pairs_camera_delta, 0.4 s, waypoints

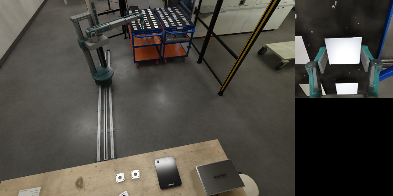R -97 -1321 2719, 0 63 78, 19 76 -62, 62. Base. Camera 1263, 0 -63 -78

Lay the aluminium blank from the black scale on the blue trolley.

position x=+0 y=+0 z=+0 rotation rx=+0.1 ry=+0.0 rz=+0.0 grip=+14 | base forward=+0 left=+0 turn_left=+0.0
